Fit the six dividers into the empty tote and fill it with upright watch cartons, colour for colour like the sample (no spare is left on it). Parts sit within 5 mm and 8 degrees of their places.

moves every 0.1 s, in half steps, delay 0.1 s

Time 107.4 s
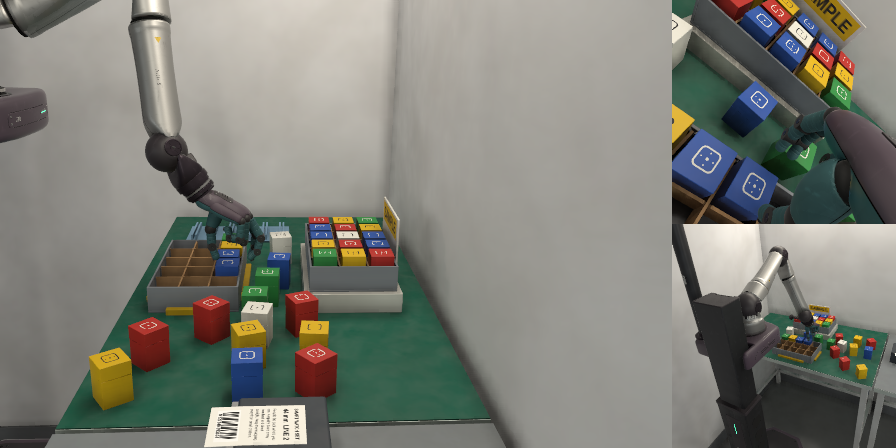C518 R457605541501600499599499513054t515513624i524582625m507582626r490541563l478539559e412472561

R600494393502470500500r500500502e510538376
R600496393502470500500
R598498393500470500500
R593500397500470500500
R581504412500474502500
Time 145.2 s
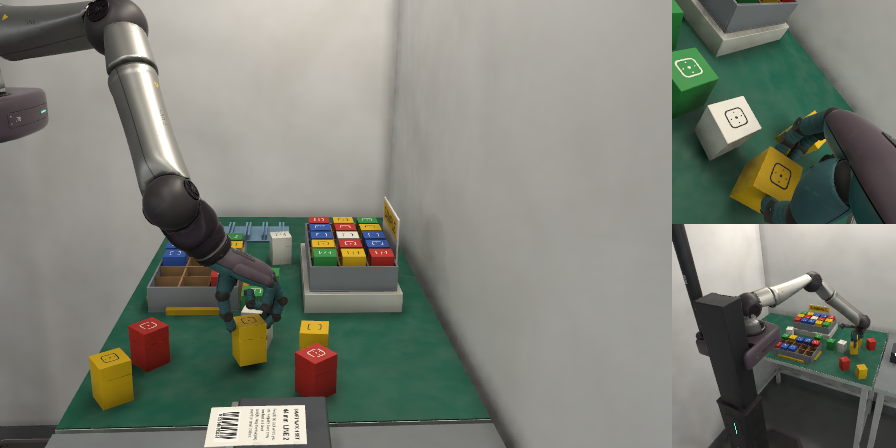C518 R471608476500600499591500541040t515520624i524575625m506575625r490541561l479540555e413500518

R472402537500506500500
R453424566500512500500r500501497l500501498
R435456591500514500500
R425480606500516500500
R420492610500516500500r499501499l500501499
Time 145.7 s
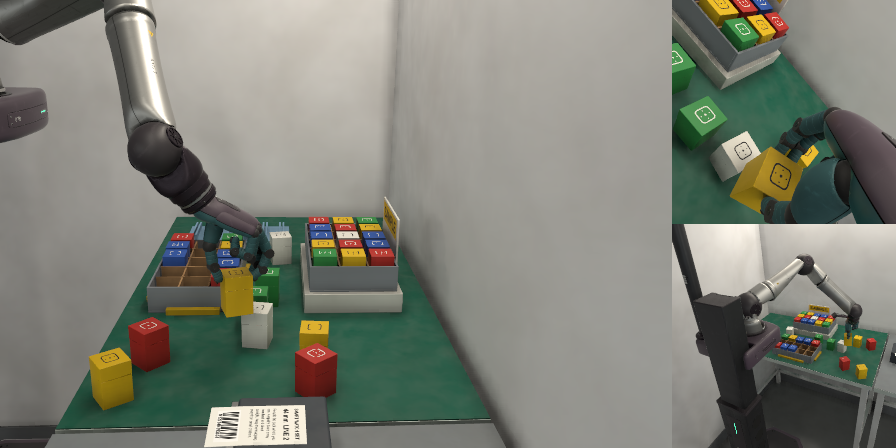C518 R464592487501600499594500535040t515520624i524575625m506575625r490541557l479540552e412480529

R420498612502516502500
R420498612502514502500
R420500612500514502500e484452569
R418500610500516502500e484458571
R418500610500516500500e486466575
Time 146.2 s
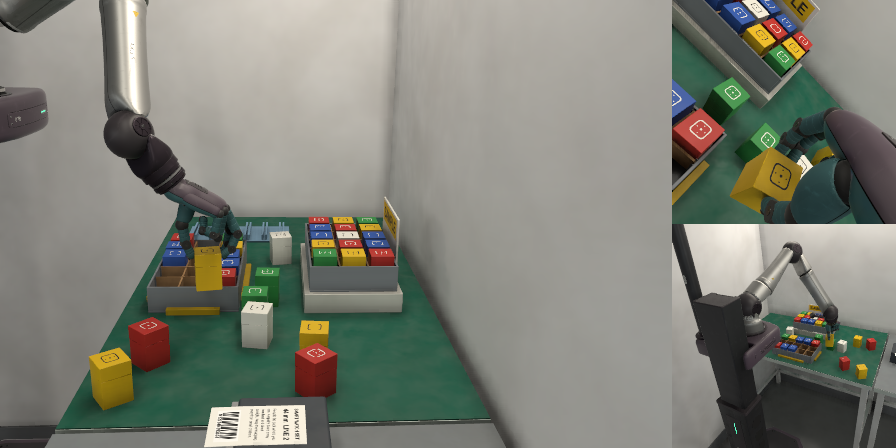C518 R448592510501600499597500524040t515520624i524575625m506575625r490542556l478541552e409466542

R418498610500516500500e484472579
R420498610500516500500e484478583
R420498608500516502500e482482587
R425498602500514502500e479488589
R433500589500512502500
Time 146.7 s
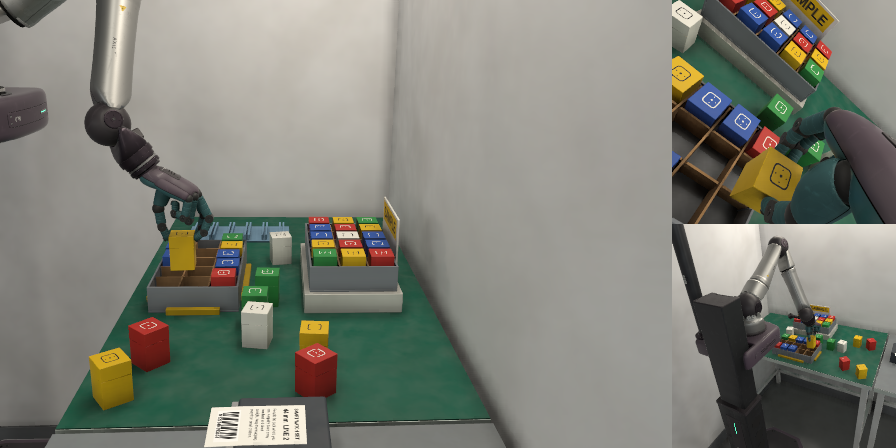C518 R432592532500600499599500512040t515520624i524575625m506575625r490542556l478541552e406460559

R446500569500508500500
R466500542
hold
hold
hold
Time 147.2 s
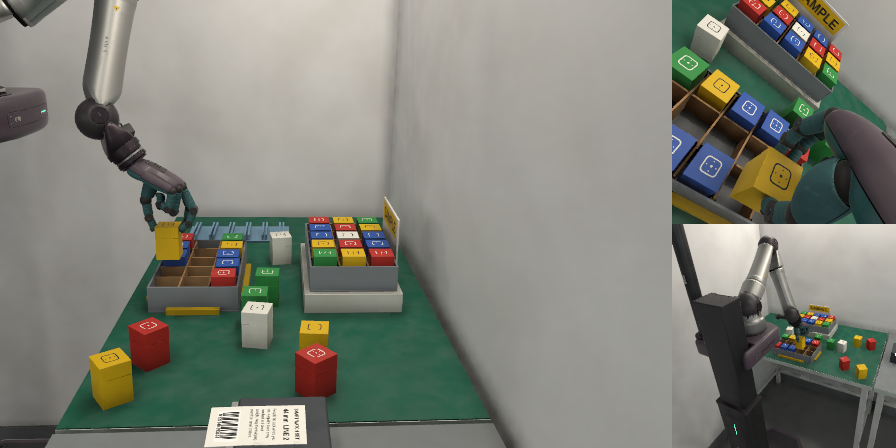C518 R423592544500600499600500508040t515520624i524575625m506575625r490542556l478541551e403459571

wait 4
R498500498
hold
hold
R498520498502502500500t499513498m500494499r500501499l500501499
R498542498
R496572496504500500500
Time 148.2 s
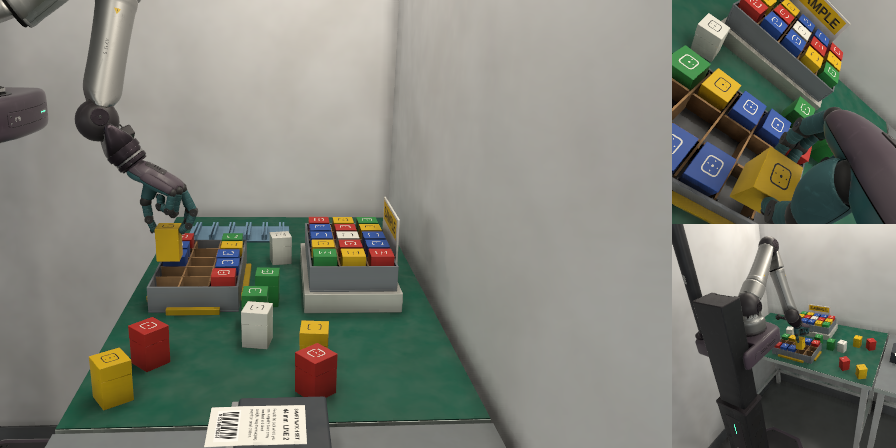C518 R423594544500600500600500508040t514520624i524575625m506575625r490543556l478542551e404460571

R496588496504500500500
R494586496
R496572498t501509498i500495499m500495499
R496546498t500503500i500498500m500498500
Rt500499500i500501500m500501500
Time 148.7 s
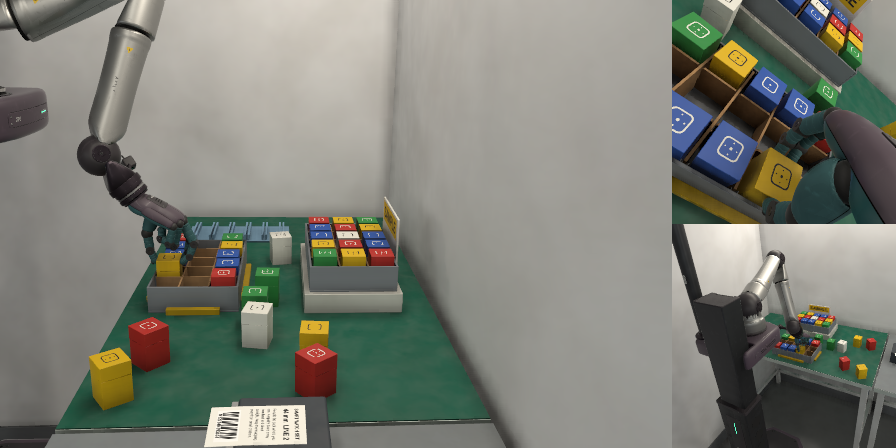C518 R423610544500600502600500507041t513519624i524574625m507575625r490543556l478542551e412477569

Rt500497500i500504500m500503500
Rt500496500i500505500m500505500
hold
Rt501497500m500502500r500499502l500499501
Rr500498506l501497503
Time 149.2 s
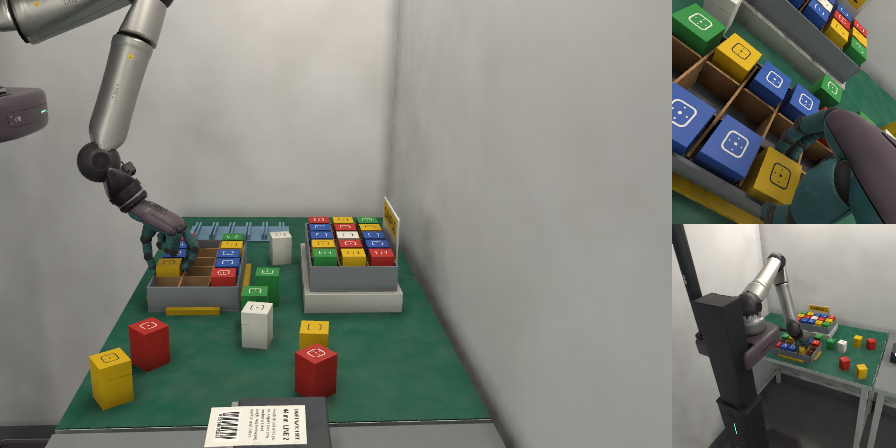C518 R423611543500600502600500507050t513515624i524580626m507580626r490543556l478542551e414481569

R498494498t502499500r500499504l500498504
R504474496r500498504l501499506e490478501
R515454489t501498500i500502500m500502500r500499505e484452497
R546450468l501500504e483444477
R579462446500502500500r500501503e490454455
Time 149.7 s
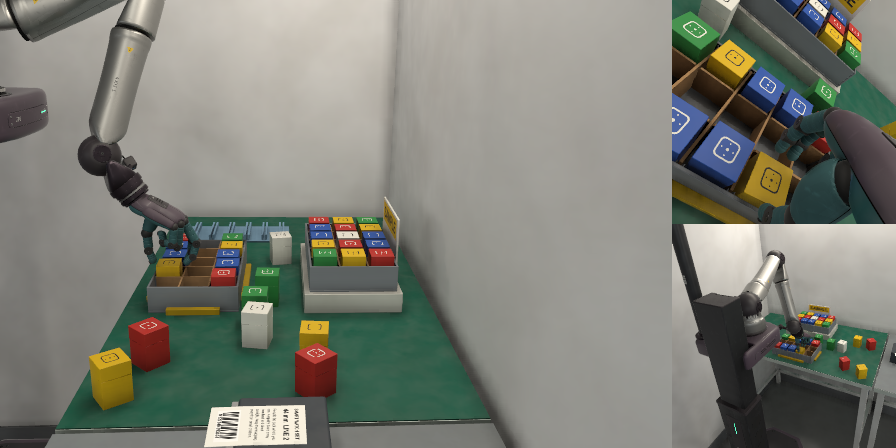C518 R424607543500600502600500508053t515513624i524581626m507581626r490540563l478540558e413477569

R606478427r500500502e499472440
R616488420500504500500
R618494416498504500500
R620496416
R620498416
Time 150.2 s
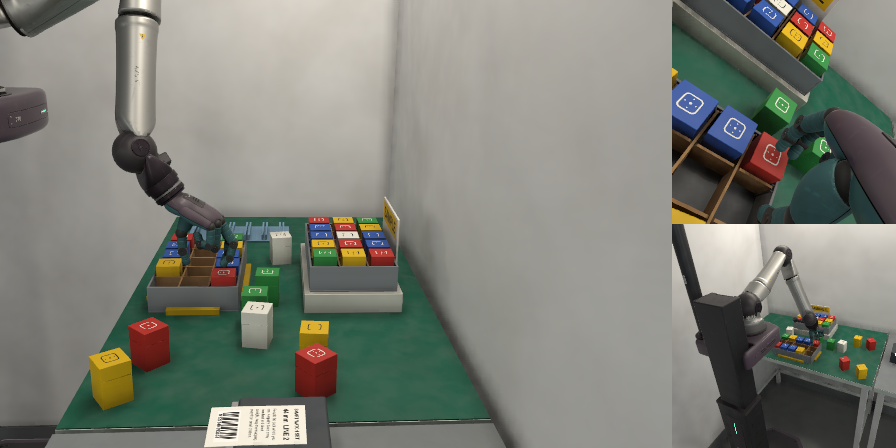C518 R446604528499600501600500505055t515512624i524582626m507582626r490540566l479540559e412471558

R616498420498502498500e510524430
R600500429498504498500e509528442
R579502444e508528456
R550502466
R523502483
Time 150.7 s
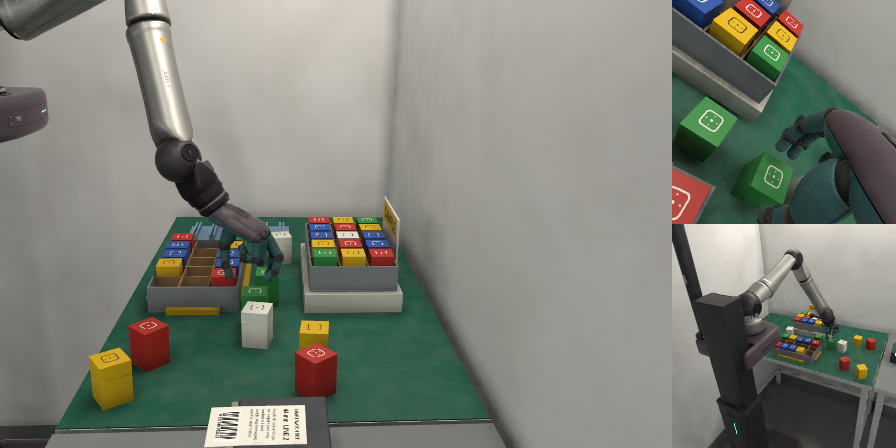C518 R468604514500600501600500504055t515512624i524582626m507582626r490540566l479540559e414475544

hold
hold
hold
R498514502498500500500
R498530502
R498542502
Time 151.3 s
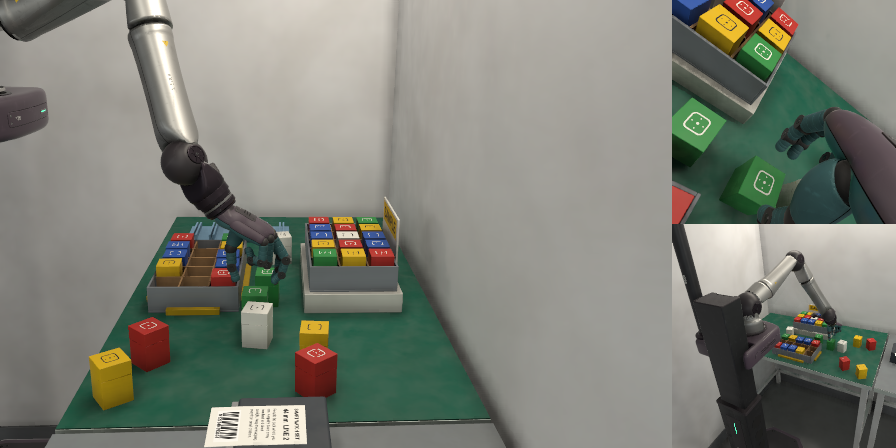C518 R470605512500600500600500504055t515512624i524582626m507582626r490540566l479540559e414477542

R498542502
R498530502
hold
hold
R498500500t500506500i500494500m500494500
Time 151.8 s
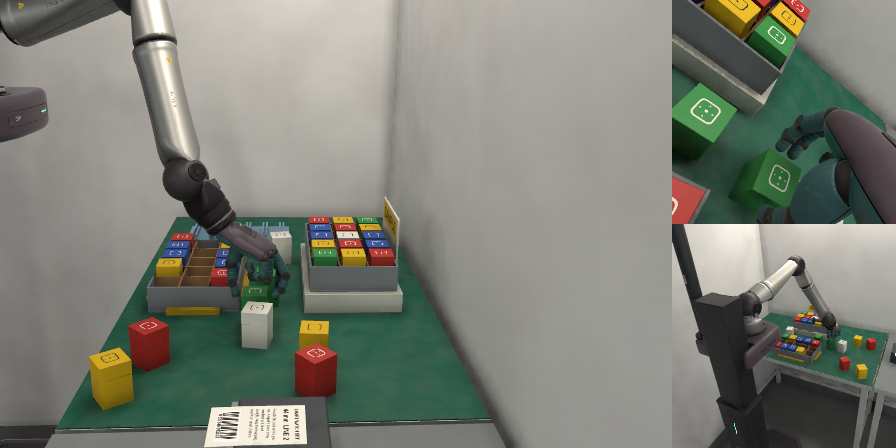C518 R470612513500600500600500504055t515512624i524582626m507582626r490540566l479540559e416484543

Rt500512500i500488500m500488500
Rt500501500i500498500m500498500
Rt500505499i499499499m500498499r500500499
Rt501510498i499498499m500498498r500500497l500500498
Rt501514498i499493499m499493498
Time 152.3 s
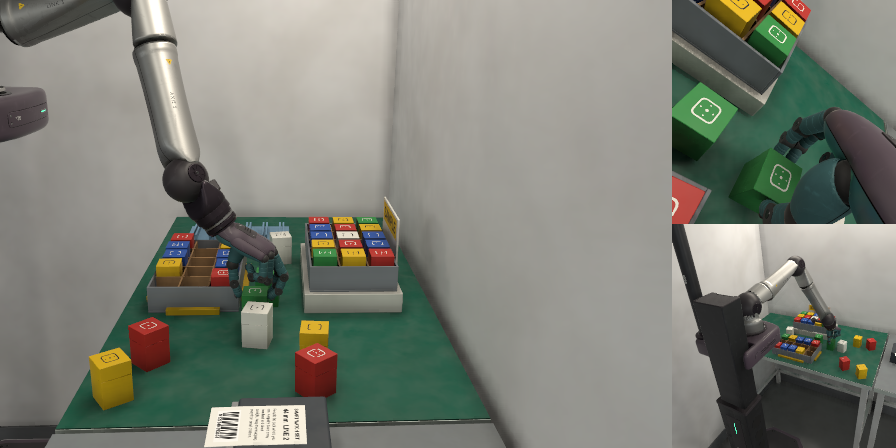C518 R470612513500600500600500504044t515517624i524576625m507576625r490540566l479540559e416484543

R498496500r500500497l501500497
R498476500i500493499r500500497
R498450500t500512498m500494499l501501498
R494418502r500500497l500500498
R486398505500498500500l500500498
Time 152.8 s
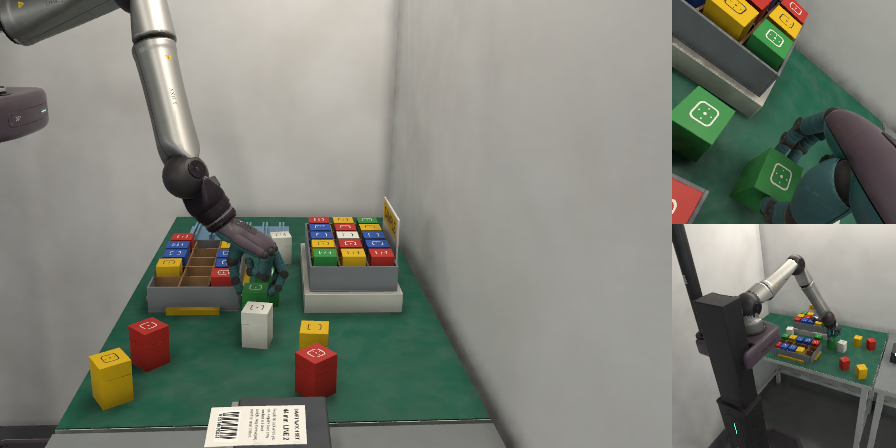C518 R470609513500600500600500503040t515519624i524575625m506575625r490540561l479540555e415481543

R457404516r500501497l500500498e463408520
R426424528e464420532
R398456539500498502500t501512498r500501498l500501498e472440543
R384478544500498500500e478458545
R378492546500496500500e486474543
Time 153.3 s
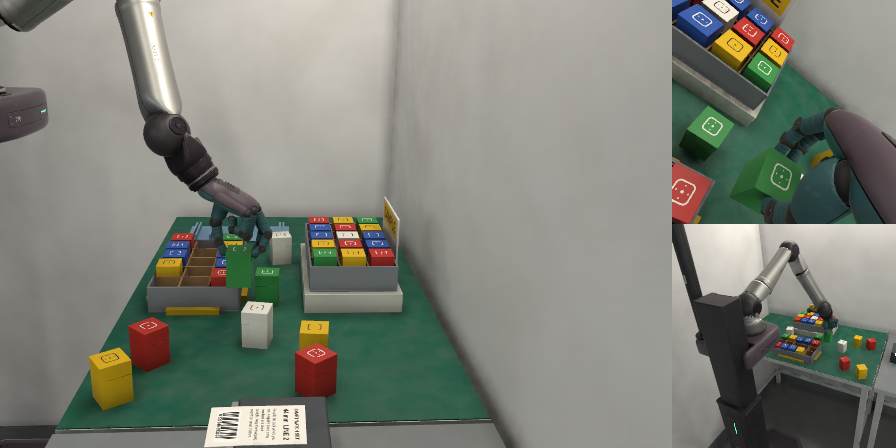C518 R460593516500600499600500504040t515520624i524575625m506575625r490541558l479540553e409464547

R376498546r500501499l500501499e488482541
R376498546e490488536
R380500546500498502500e492492534
R396500539500498502500r499502499e497498528
R418500530e499502522
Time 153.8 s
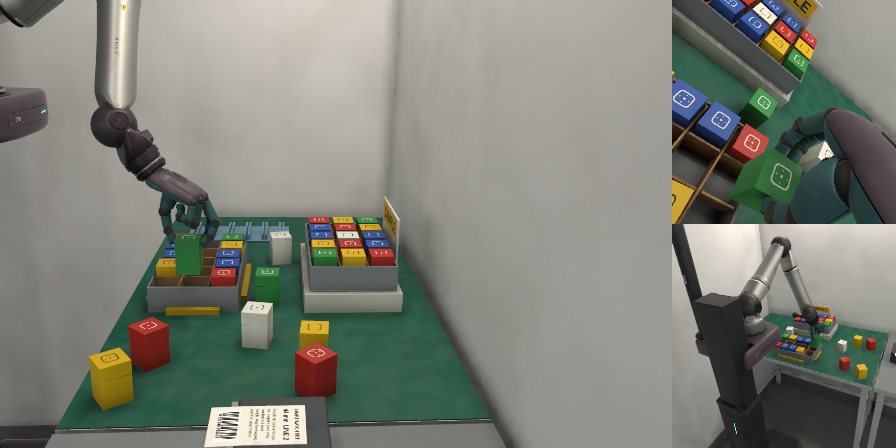C518 R435592526500600499600500506040t515520624i524575625m506575625r490542556l478542551e406460556

R449498517
hold
hold
hold
hold
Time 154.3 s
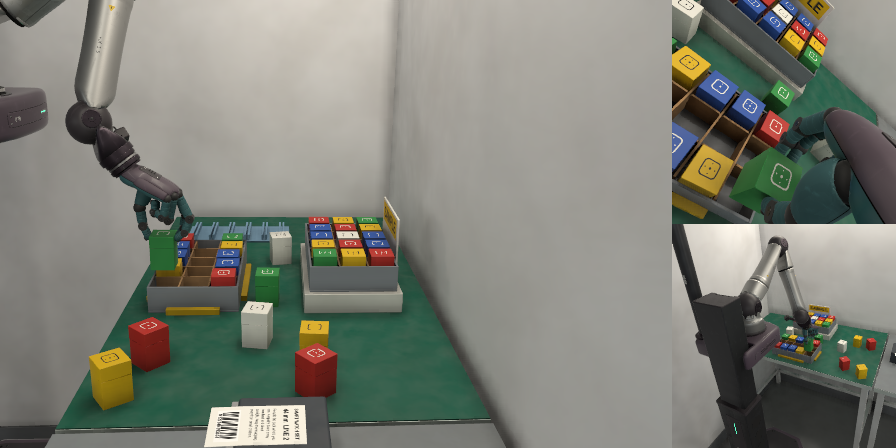C518 R424592530500600499600500507040t515520624i524575625m506575625r490543556l478542551e406460559

R498522500
R498544500500500498500
R498574500500500496500
R498588498
R498588498
R498574498t501509499i499495500m500495499e530584500
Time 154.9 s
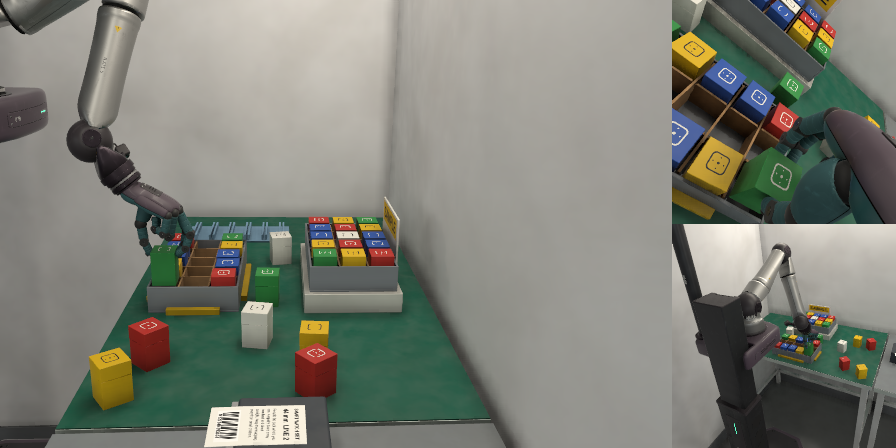C518 R425602530501600499600499507040t515520624i524575625m506575625r490543556l478542551e412471558

R498546500t500503500i500498500m500498500
R498522500t500499500i500501500m500501500
Rt500497500i500503500m500503500
Rt500497500i500504500m500504500
R498500500t500497500
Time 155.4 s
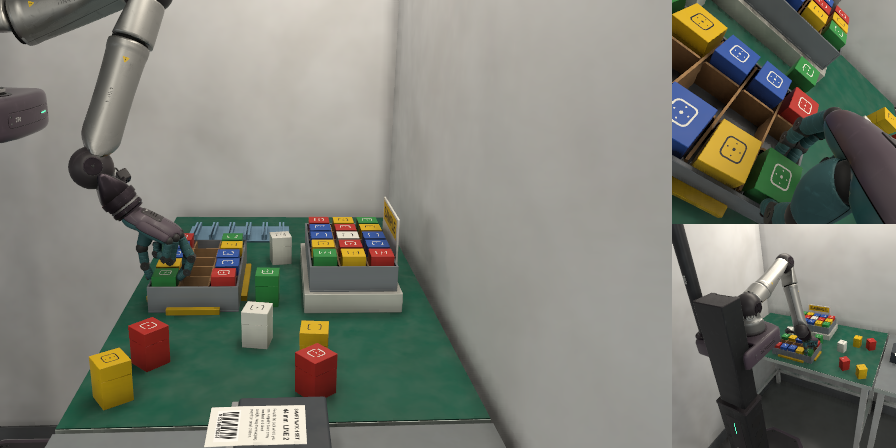C518 R425611530501600499600499507044t515517624i524576625m506576625r490543556l478542551e416482558

Rr500498502l500499502
Rm500501500r500499504l501498503
R498494498r500497504l501498506
R502474496i500501500r500499506l500499503
R513454489t501497500i500503500m500502500r500499503l500500502
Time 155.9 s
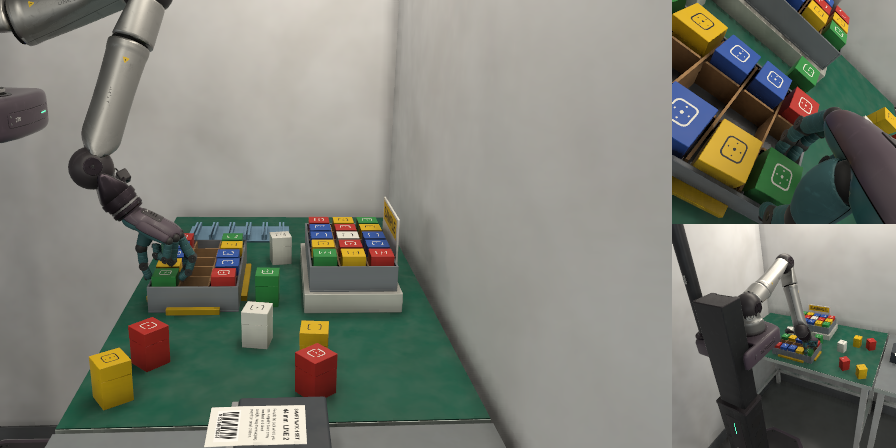C518 R425611530501600499600499507050t514515624i524579625m506580625r490541559l478540554e416482558

R542452468500502500500r500500502l500500502
R573462444500504500500m500502500r500500502
R598478425t500499500
R608488415500504500500r500500502l501500502e499492444
R613494414500504500500r500500502e501504442
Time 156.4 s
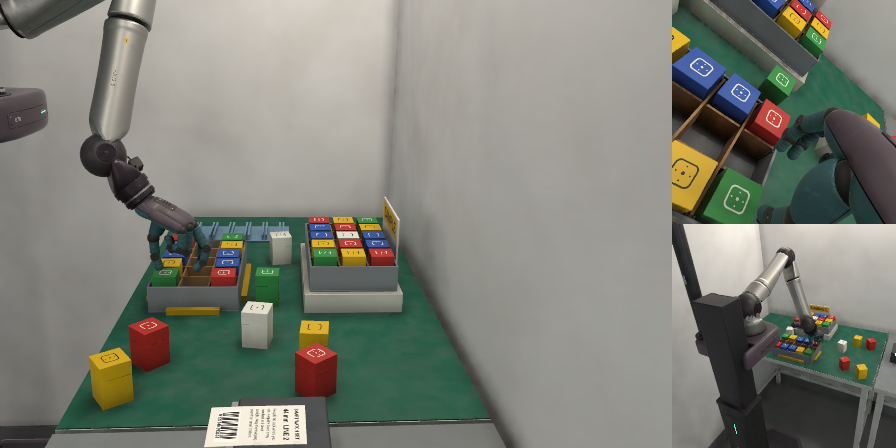C518 R435604523501600499600499506055t515512624i524582625m507582625r490540564l478540558e413473553

R613496414500506500500e503514440
R614496416e503520438
R614496416500504500500e503528438
R615496414500504500500e503534438
R613498414500504500500e505546442
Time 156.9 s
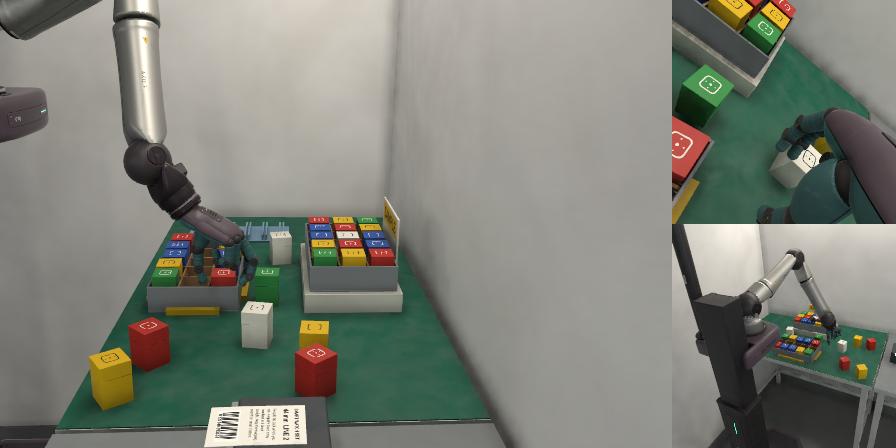C518 R458604506501600500600499503055t515512624i524582625m507582625r490540566l479540559e413475540

R615496414500506500500
R612498416
R612498416500506498500
R610498419
R594502431500504498500
